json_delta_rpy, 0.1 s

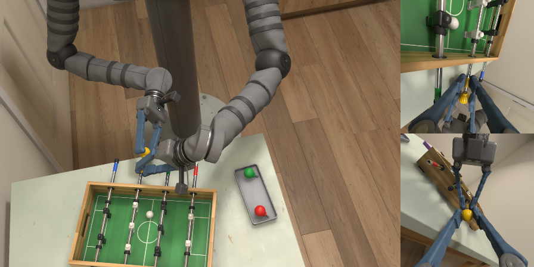R 541 -33 61, 100 -6 -1, -2 -44 90, 26. L 595 -31 66, -5 -74 -67, -4 -67 74, 9. Camera 1111 200 1143, -50 -6 -86, -3 100 -5

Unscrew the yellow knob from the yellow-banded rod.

{"right": {"position": {"x": 0.0, "y": 0.0, "z": -0.4}, "rotation": {"roll": 6.2, "pitch": -0.4, "yaw": 0.0}, "grip": 0.29}, "left": {"grip": 0.00}}
